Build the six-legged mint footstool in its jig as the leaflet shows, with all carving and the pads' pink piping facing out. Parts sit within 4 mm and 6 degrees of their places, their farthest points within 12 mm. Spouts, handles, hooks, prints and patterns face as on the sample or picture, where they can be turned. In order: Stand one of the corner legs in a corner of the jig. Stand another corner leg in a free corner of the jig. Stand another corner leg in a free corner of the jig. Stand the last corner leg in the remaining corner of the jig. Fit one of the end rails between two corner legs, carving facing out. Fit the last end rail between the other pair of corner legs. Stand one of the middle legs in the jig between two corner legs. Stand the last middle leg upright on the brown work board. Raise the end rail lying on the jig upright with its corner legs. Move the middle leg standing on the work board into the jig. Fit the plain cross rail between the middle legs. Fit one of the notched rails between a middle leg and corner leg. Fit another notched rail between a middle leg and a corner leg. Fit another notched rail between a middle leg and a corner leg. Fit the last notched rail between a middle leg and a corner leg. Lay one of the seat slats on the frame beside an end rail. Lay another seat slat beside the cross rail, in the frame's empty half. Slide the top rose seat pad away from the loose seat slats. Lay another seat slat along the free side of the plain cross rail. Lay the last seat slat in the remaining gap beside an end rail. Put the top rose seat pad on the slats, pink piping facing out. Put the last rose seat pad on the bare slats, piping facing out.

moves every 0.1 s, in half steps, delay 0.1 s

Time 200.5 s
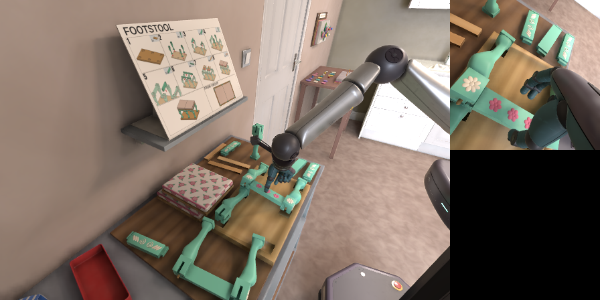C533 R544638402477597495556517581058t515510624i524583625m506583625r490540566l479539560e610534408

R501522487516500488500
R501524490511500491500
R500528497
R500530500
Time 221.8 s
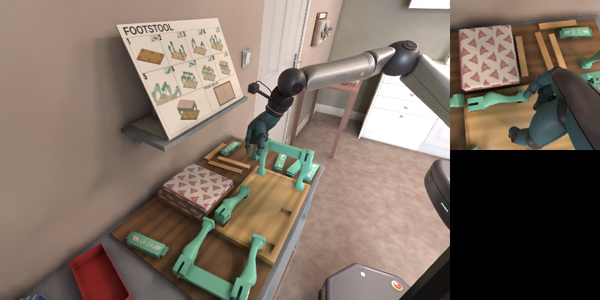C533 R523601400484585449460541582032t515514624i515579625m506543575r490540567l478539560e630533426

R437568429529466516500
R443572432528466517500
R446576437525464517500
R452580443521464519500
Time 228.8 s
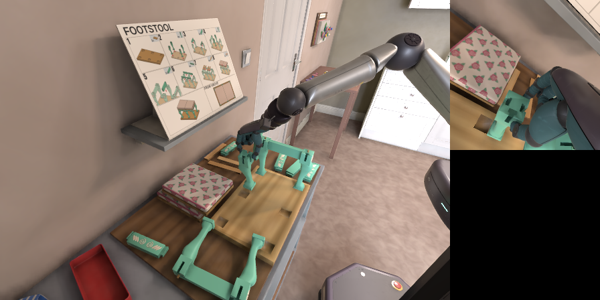C533 R521608411500600499417500556021t516522624i515571626m506544564r490542557l479541552e627527420

R507508507493496510500t501527492i503474491
R510512512491494513500t503534489i505467487r499500500
R510512509491494513500t503534488m500500499r500501499l500501499
R509508508t503534488m500501498r500501498
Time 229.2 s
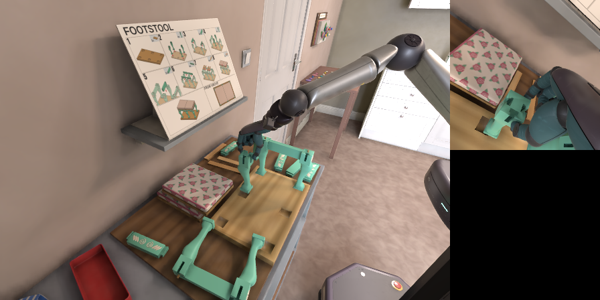C533 R522610412495600495416498554019t516523624i515569625m506544565r490542558l479541552e630528422

R506504503496498504500
Ri505467487
hold
hold
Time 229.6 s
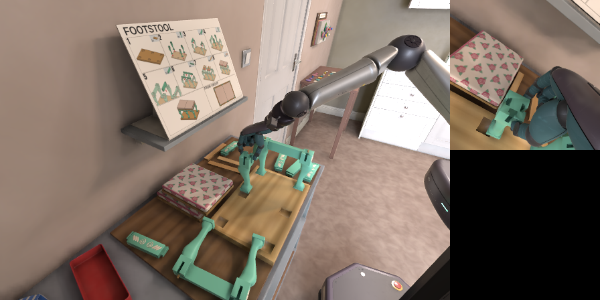C533 R522611413492599492415497553019t516523624i516570625m506545563r490543556l478542551e632529425

hold
hold
R501498499
hold
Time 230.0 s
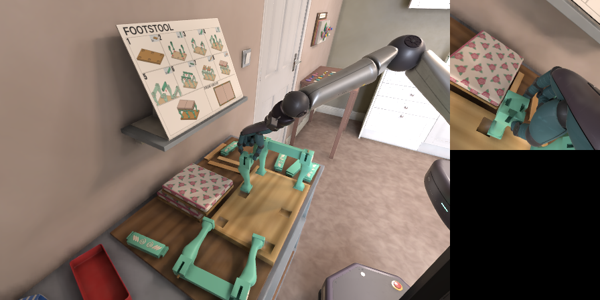C533 R522611413492599492415497553019t516523624i516570625m506545563r490543556l478542551e632529425

hold
R503498500492502506500
R504498501483504509500
R506498503478504512500
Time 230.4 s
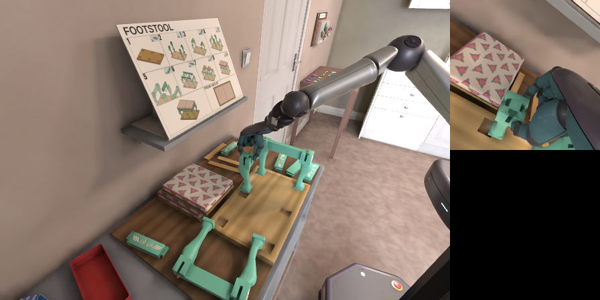C533 R522611412490599490416497554019t515523624i516570625m506545563r490543556l478542551e632529425

R506498503478504512500
R503498503483504509500
hold
hold
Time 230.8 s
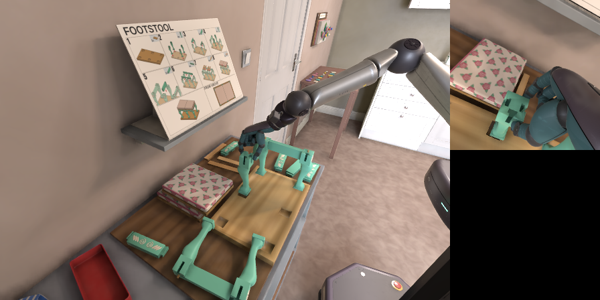C533 R523611413485597480417498556019t515523624i516570625m506545563r490543556l478542551e636531429

hold
R501504496
R500512494
R500520492
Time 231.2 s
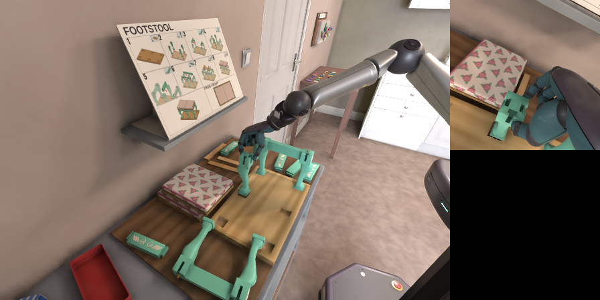C533 R522611412484596478417499556019t515523624i516570625m506545563r490543556l478542551e637532429

R500522494
R501516499
hold
hold
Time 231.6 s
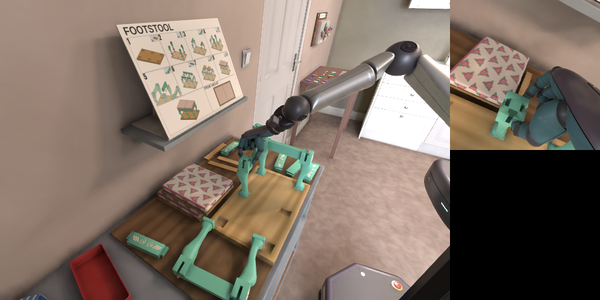C533 R522615412484596478417499556019t515523624i516570625m506545563r490543556l478542551e635533429

hold
hold
Rt503526492i502474491
Rt501509498i500491498
Rt500499500i501501500
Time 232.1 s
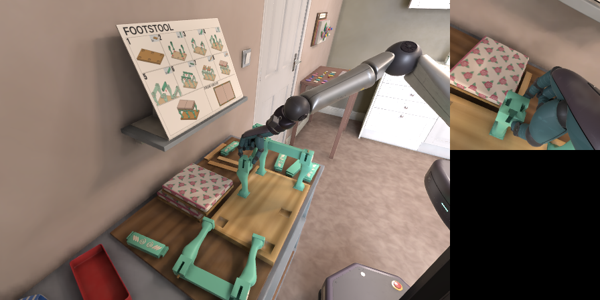C533 R522615412484596478417499556020t515523624i514570625m506545563r490543556l478542551e635533429

Rt500497500i501503500
Rt500495500i501505500
Rt500491500i500509500m500499505r500498503l501498502
Rt500493500i500507500m500500506r500499503l500499503
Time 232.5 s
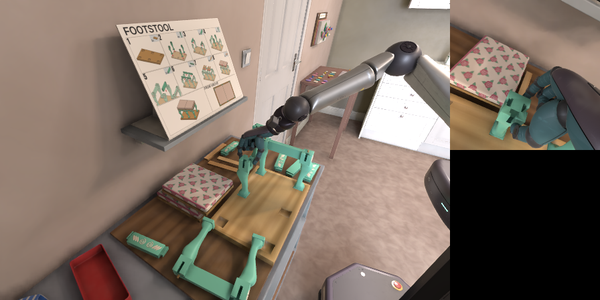C533 R522615412484596478417499556026t515519624i516574625m506545563r490543556l478542551e635533429

Rt500497500i499503500m500500506r500498507l501498506
Rm500500506
Rm500499505r500500504l500500503
Rm500499504r500500502l500500502
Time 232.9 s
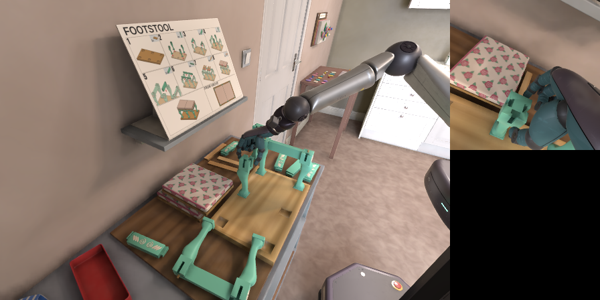C533 R522615412484596478417499556033t515514624i515579625m506544571r490541563l479539557e635533429

Rr500500502l500500502
hold
hold
Rr500499501
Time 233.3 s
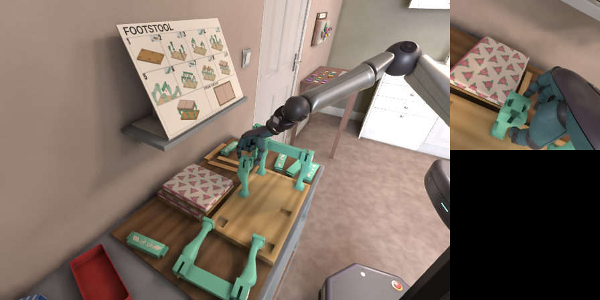C533 R522615412484596478417499556032t515514624i515579625m506544574r490541565l479540559e635533429

hold
hold
hold
hold
R504476501
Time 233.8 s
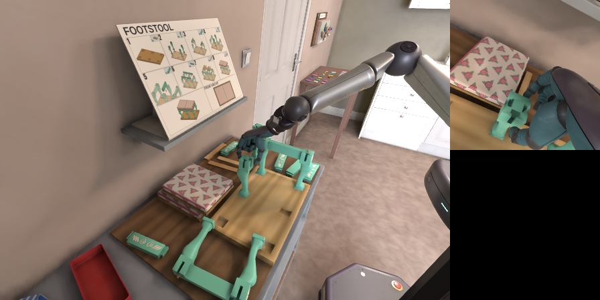C533 R522615412484596478417499556032t515514624i515579625m506544574r490540566l479540559e635533429

R506456503
R507440504
R507444504
R504460501
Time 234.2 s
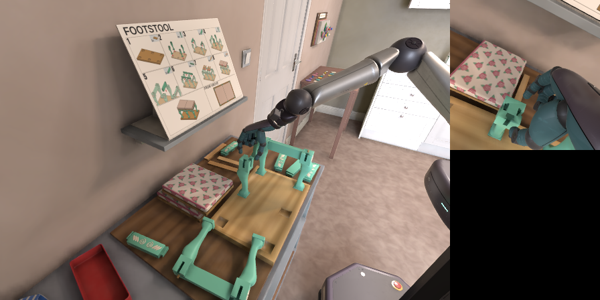C533 R523610412484596478417499556032t515514624i515579625m506544574r490540566l479540559e637531429

hold
hold
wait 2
R503498500i500502500m500500501
Rt500494501i502508501m499501512
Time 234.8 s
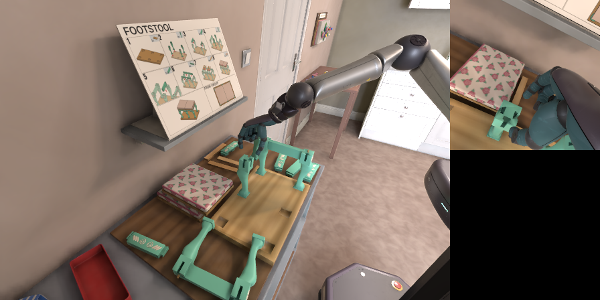C533 R523605413484596478417499556032t515514624i515579625m506544574r490540566l479540559e638529428

Rt500485501i505514501m499513534
Rt500478499i505521499m499543547
Rt500480498i504518498m501558538
Ri504510499m501544517
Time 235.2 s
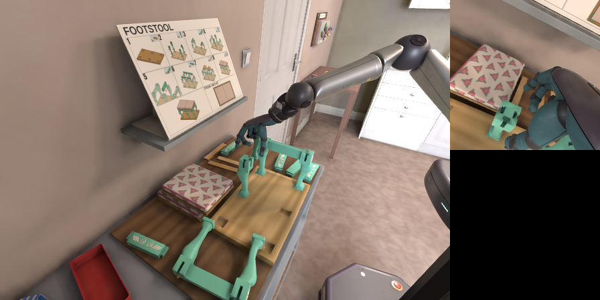C533 R523605413484596478417499556059t515501625i519593626m505556608r490540566l479540559e639529428

Ri504506499m501524502
Rm501511499
hold
hold
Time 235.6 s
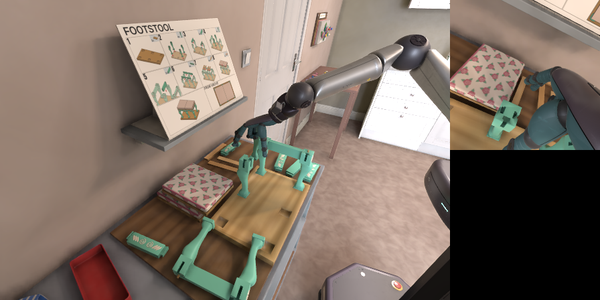C533 R523605413484596478417499556096t515488623i524606624m506605625r490540566l479540559e639529428

Rm500501500
B500502500
B502509500
B504520500
B507531500
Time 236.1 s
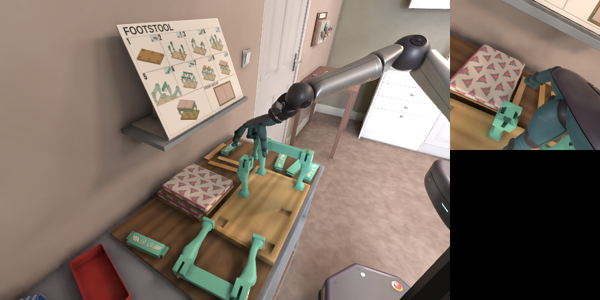C533 R523605412484596478417499556096t515488623i524606624m507607625r490540566l479540559e638529427

B508540500
B510547500
B511554500
B513559500
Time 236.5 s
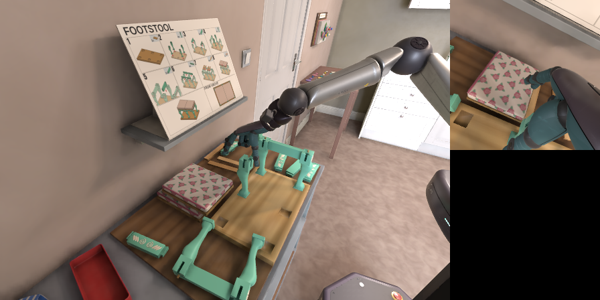C533 R514605400484596478417499556096t515488623i524606624m507607625r490540566l479540559e628529413

B513563500
B513564500
B513564500
B513562500
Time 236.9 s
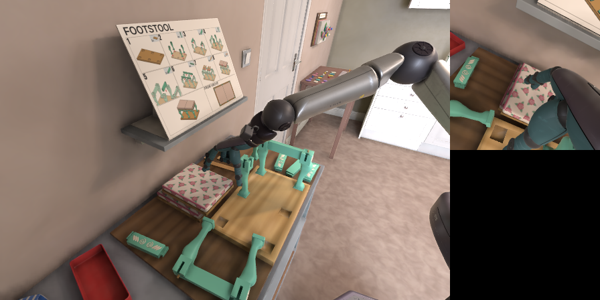C533 R499605377484596478417499556096t515488623i524606624m507607625r490540566l479540559e613529390

B513559500
R503498500 B511554500
B510548500
B508540500
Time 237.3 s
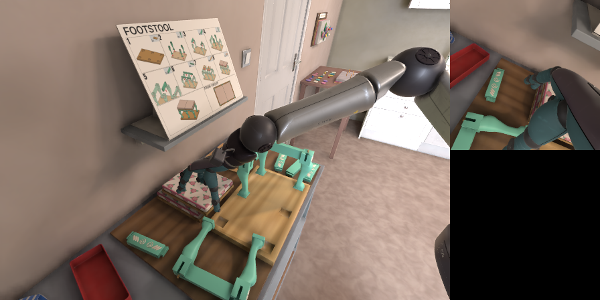C533 R482605351484596478417499556096t515488623i524606624m507607625r490540566l479540559e598529367

B507531500
B505522500
B503511500
hold
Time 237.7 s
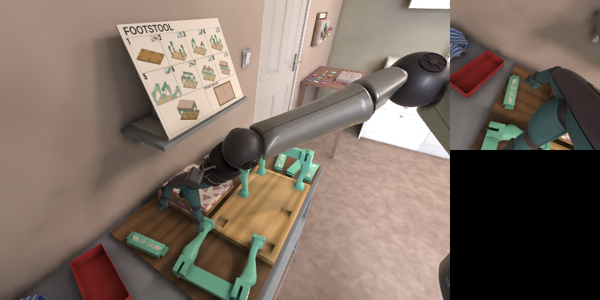C533 R474605339484596479417499556096t515488623i524606624m507607625r490540566l479540559e590529355

hold
hold
hold
hold
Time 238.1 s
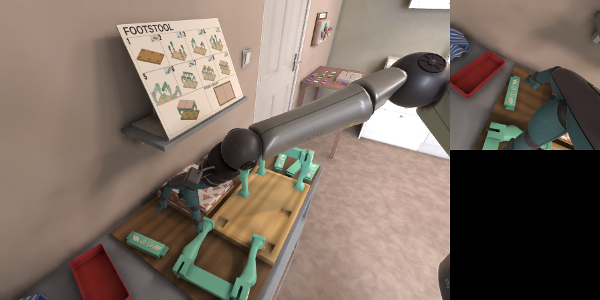C533 R474605339484596478417499556096t515488623i524606624m507607625r490540566l479540559e590529354

hold
hold
hold
R505506494500510497500t500511501i500488501m500488500
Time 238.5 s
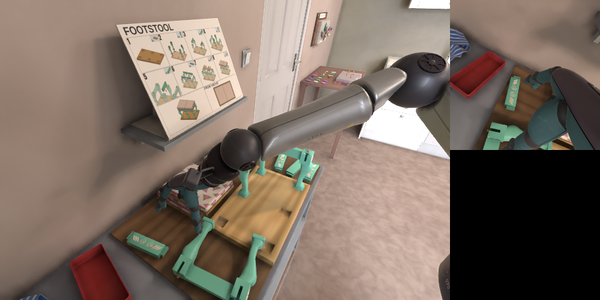C533 R474605339484596478417499556096t515488623i524606624m507607625r490540566l479540559e589529354

R509516490501520493500
R512522487504530490500t500514501i500487500m500488500
R514524488504538487500t500512500i500489500m500488500
R516522488505544488500t500502500i500499500m500499500
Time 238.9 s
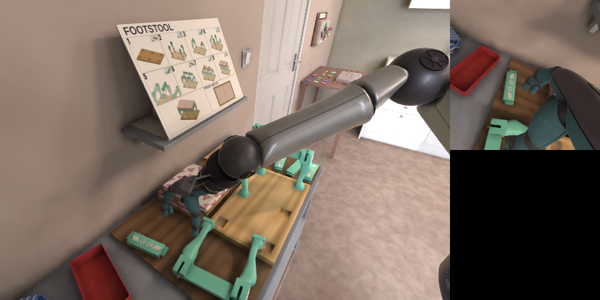C533 R475607337485597480423501564080t515499624i524593625m507595625r490540566l479540559e587526351

R519522491506546487500t500510500i500495500m500494500r500500499l500500499
R519522491508548488500t500505500i500495500m500495500r500501500l500499500
R519524491508548488500t500504500i500495500m500495500
R519526491509548490500t500501500m500499500
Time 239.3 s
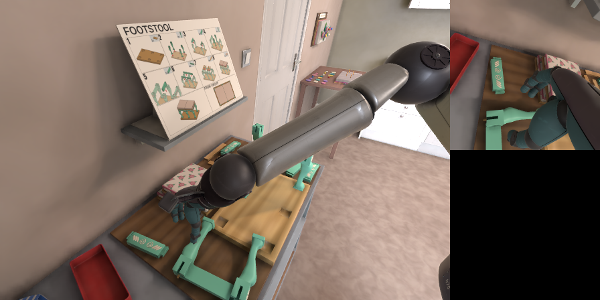C533 R478612336488599488446504584061t515510625i524585625m506586625r490540566l478539559e580523345

R521528489509546490500t501514499i499493500m500493499r500500498l501500499
R522532488511546491500t500499500i500499500m500499500r500499500l501500500
R525534485511546491500t500509499i500495499m500494499r500500499l500501499
R525536482511548491500t500493500i500503500m500502501r500500501l500500501
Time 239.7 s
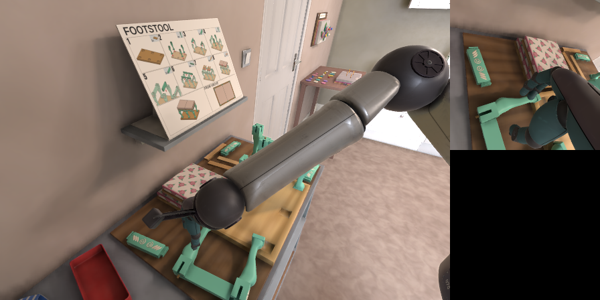C533 R481617334491600496471501596051t515515624i523581625m506582625r490540565l479539559e572524338

R526540480511548491500i500502500
R525544479510548492500t500494500
R524550476510546492500m500501500
R523556475510546492500
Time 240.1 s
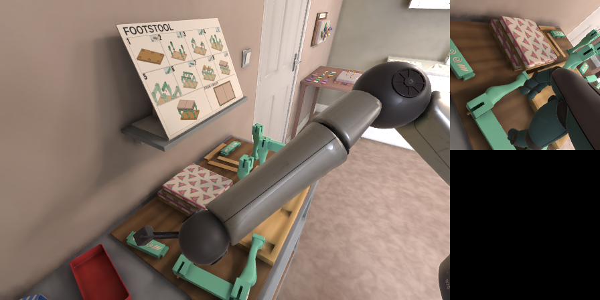C533 R486624332496600504499496600057t515511624i523583625m506583626r490540566l479539559e562528332

R521562474510548492500
R519570474508548494500
R516576474507546495500e449580473
R513576480504540498500
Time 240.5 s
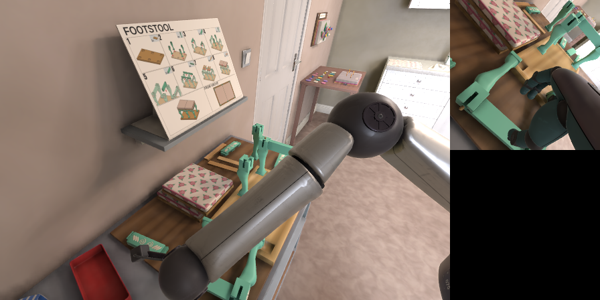C533 R489634328501600509523491597058t515511624i523583625m506584626r490540566l479539560e553538326

R509568487503532500500
R507544495501520501500
hold
hold
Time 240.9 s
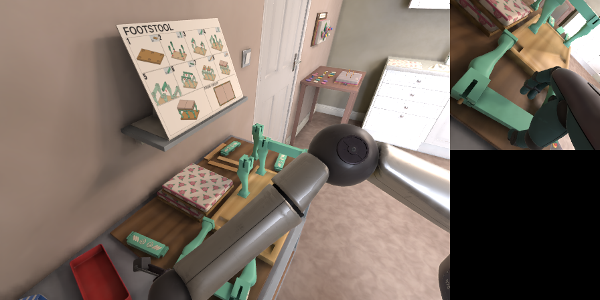C533 R490646325504599511543489590058t515511624i523583625m506584626r490540566l479539560e547549323

hold
hold
R504514501
R506528503
R504536504
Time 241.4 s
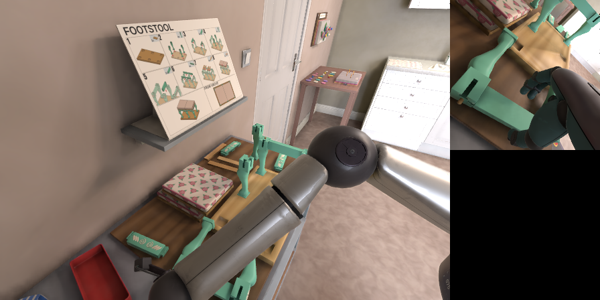C533 R491647325504599511543489590058t515511624i523583625m506584626r490540566l479539560e547550323

R504534504
R504530504
R503528503
R503518503
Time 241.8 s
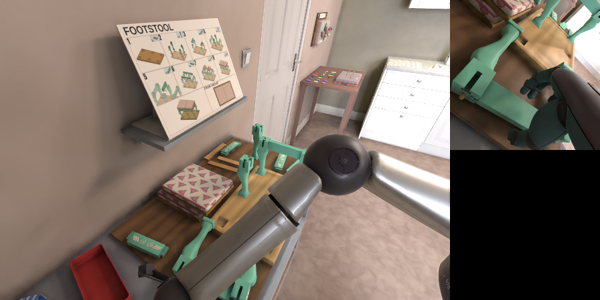C533 R491653326504599511543489590058t515511624i523583625m507584626r490540566l479539560e546554323

hold
hold
Rt500506500i500495500m500495500
hold
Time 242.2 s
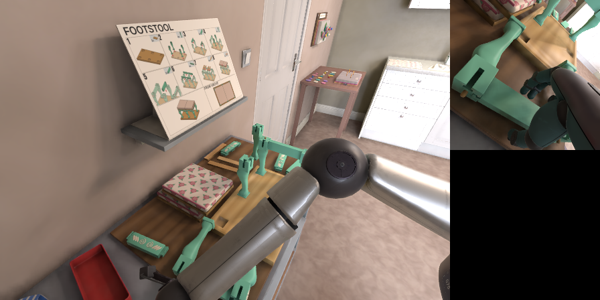C533 R491655326504599511543489590058t515511624i523583625m506584626r490540566l479539560e545555322

Ri500495500m500495500
Rt500504500i500495500m500494500
Rt500504500i500495500m500495500
Ri500495500m500494500
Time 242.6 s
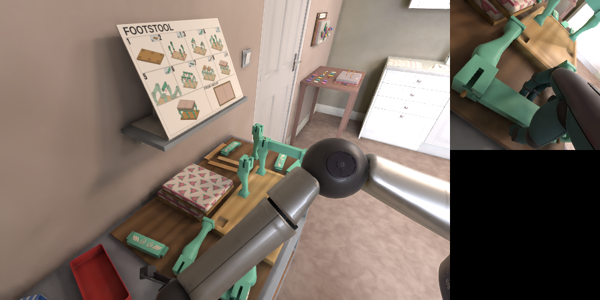C533 R491655326504599511543489590044t515517624i523576625m506576626r490540566l479539560e545555322

Rt500504500i500495500m500494500
Rt500504500i500495500m500494500
Ri500495500m500494500
Ri500498500m500498499
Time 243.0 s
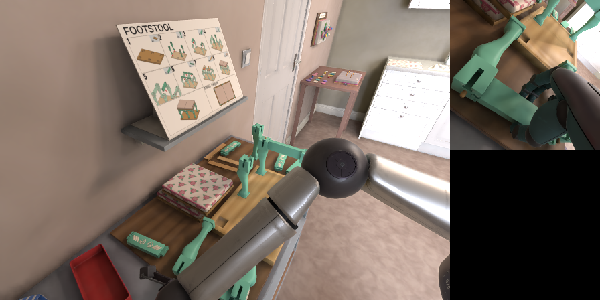C533 R491655326504599511543489590036t515520625i524571626m506570626r490540566l479539560e545555322

Rt501513498i500495499m500495498r500500498l500501498
Rt501522495i499492498m499491496r500500497l501500497
R501500501t501524494i499490497m499489496
Rt502524494i499488497m499487496r500500497l501500497
Rr500500497
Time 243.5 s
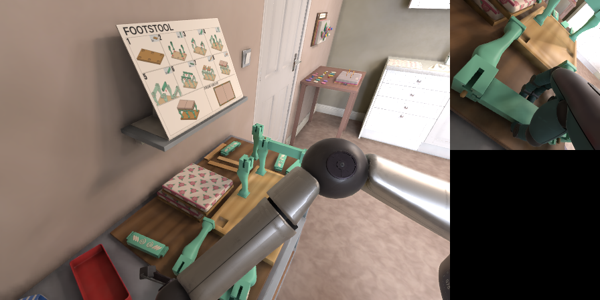C533 R491655326504599511543489590033t515522624i524570625m506570625r490540563l479539557e545555322

Rl500500498
Rt502524493r500500497l500500498
hold
Rr500500497l500501498
hold
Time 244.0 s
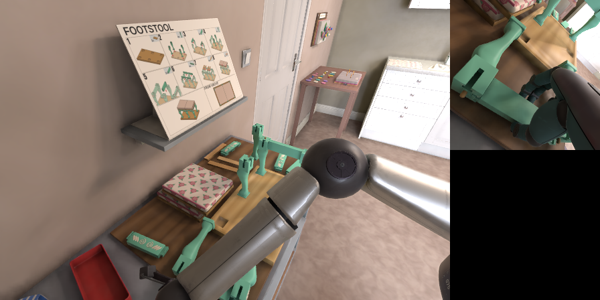C533 R491655326504599511543489590033t515522624i524570625m506569626r491540559l479539554e545556322

hold
Ri498488497r499501499l500501499
R501500501
hold
Rr500501499l500501499
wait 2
R503486503497500503500r500502499
R504474504495500506500
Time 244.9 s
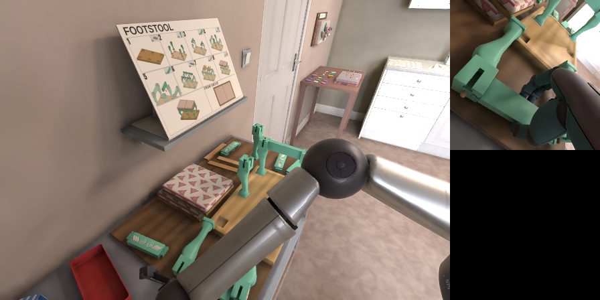C533 R491655326504599511543489590033t515522624i523570625m506569626r490542556l478542551e545556322

R506462505490500508500
R507460507489500509500
R510462509486504509500
R518466513483508509500
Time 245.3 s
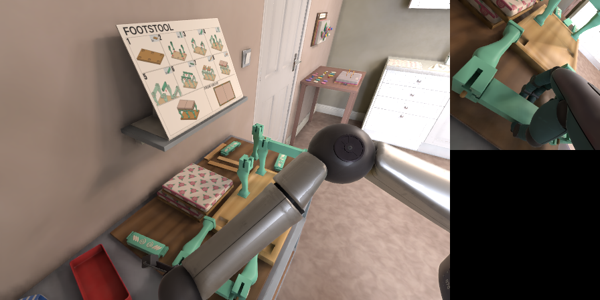C533 R491650327500600505543495590033t515522624i523570625m506569626r490543556l478542551e548551326

R521468516481510509500
R522466517478512509500
R522468517478512509500
R522468517478512509500
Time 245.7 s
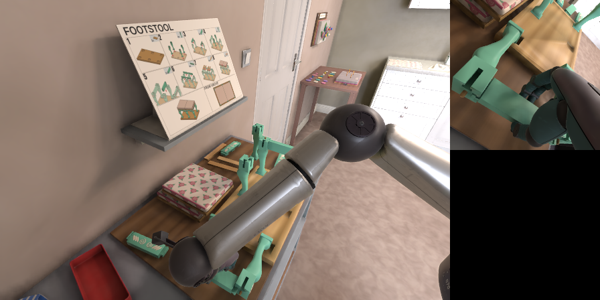C533 R494645329494600494548508587033t515522624i523570625m506569626r490543556l478542551e555545333

R521468519476510511500
R516468520476508511500
R511468521478506512500
R504470520481504512500
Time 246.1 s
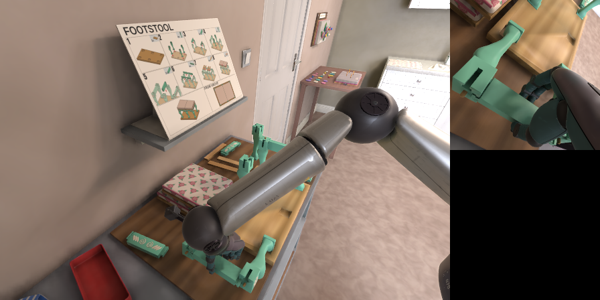C533 R497640331488598483552521583033t515522624i523570625m506569626r490543556l478542551e563541341

R501478514486502509500
R502488507493500505500
hold
hold
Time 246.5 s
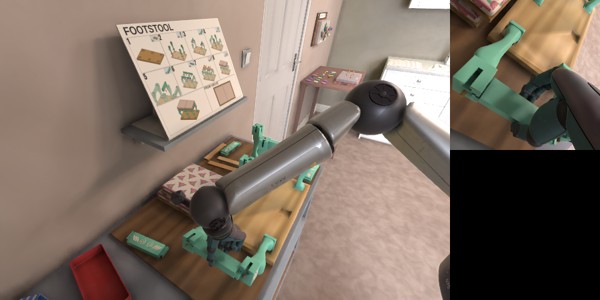C533 R496637333483595474552531579033t515522624i523570625m506569626r490543556l478542551e568539346

R505500507500498503500
R508500512497498506500
R509502519496496507500
R509500519496496507500
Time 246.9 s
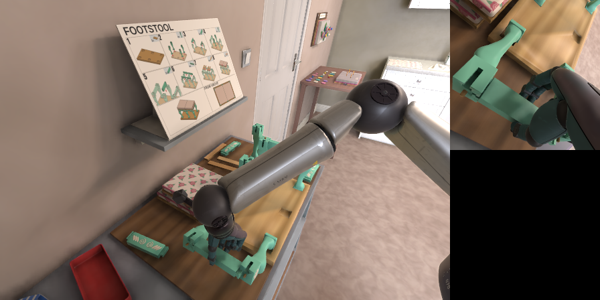C533 R497637334482595473551532580033t515522624i523570625m506569626r490543556l478542551e570539347

R508500518
R506498514497498503500
R505496513497500503500
R505496510497500503500
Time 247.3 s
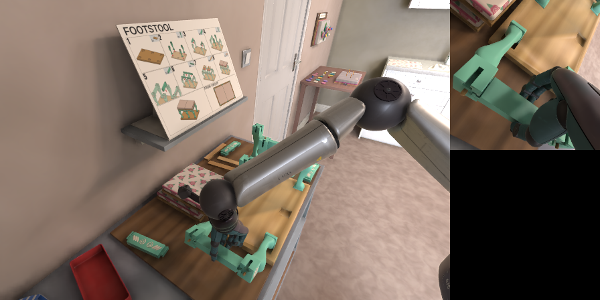C533 R498637337480593471549535580033t516522624i523570625m506569626r490543556l478542551e573538349

hold
hold
R501498501
Rt500523494
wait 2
R507488507492498506500
